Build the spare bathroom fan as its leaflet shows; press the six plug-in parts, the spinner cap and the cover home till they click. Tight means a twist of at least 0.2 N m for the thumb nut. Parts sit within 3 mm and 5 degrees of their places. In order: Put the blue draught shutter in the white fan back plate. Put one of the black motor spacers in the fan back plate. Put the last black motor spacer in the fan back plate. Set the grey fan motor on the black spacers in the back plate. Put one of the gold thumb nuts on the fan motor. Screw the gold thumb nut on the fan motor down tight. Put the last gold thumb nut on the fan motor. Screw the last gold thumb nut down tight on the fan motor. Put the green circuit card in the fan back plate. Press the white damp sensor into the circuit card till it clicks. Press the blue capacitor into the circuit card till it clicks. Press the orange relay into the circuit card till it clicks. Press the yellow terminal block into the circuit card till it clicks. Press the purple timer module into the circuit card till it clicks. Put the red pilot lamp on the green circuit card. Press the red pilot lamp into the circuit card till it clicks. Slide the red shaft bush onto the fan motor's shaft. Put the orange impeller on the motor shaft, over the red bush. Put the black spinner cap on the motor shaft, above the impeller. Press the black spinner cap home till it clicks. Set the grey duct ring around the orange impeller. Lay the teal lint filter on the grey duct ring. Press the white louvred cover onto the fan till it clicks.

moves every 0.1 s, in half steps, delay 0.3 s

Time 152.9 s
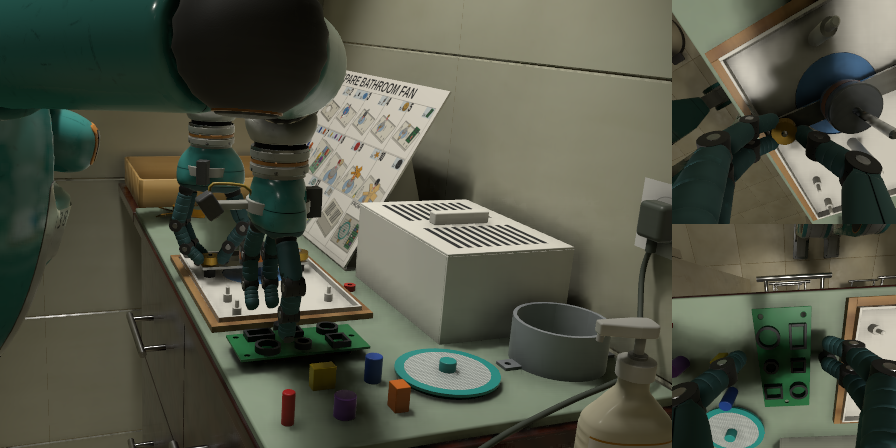C514 R491570449501600500463501593074t500454645i512545647m488545647e491499375 L464573507500600500594499466014t500519645i512487647m488488646e445515580

L500498500500610500500
L500498500500610500500
L500498500500608500500e503484499
L500498500500606500500
L500498500501598498500
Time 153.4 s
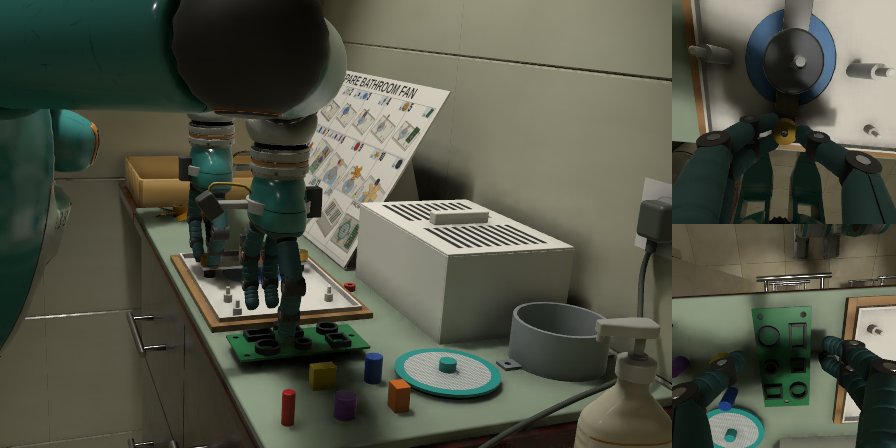C514 R491570449501600500463501593074t500454645i512545647m488545647e491499375 L464573507500600500512499401014t500519645i512487647m488488646e445513580

L500498500500574500500
L500498500500536500500
hold
hold
Lt500491497i500508497m500507497
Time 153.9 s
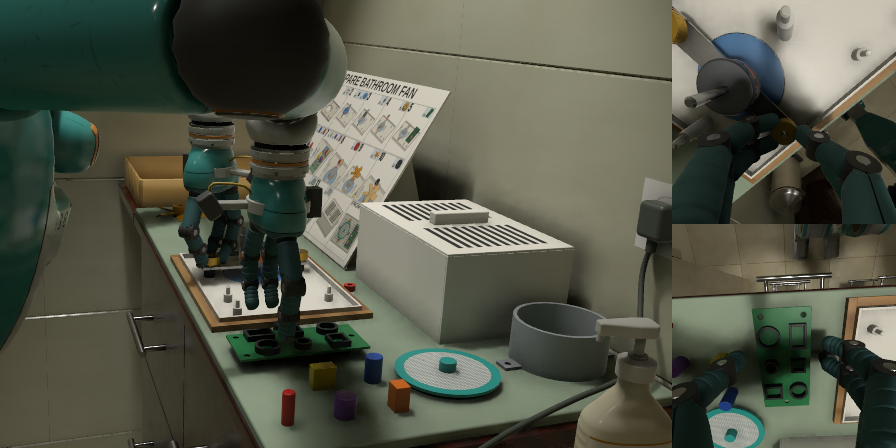C514 R491570449501600500463501593074t500454645i512545647m488545647e491499375 L464573507501600500452500413014t500519645i512487647m488488646e445511580

L500498500500494500500t500497499i500503499m500503499
L500498500500462500500t500501500i500499500m500499500
L500498500500428500500t500502500i500498500m500498500
L500500500500404500500t500503500i500497500m500497500
L500500500500394500500t500503500i500496500m500497500e500504500
L500500500498392499500
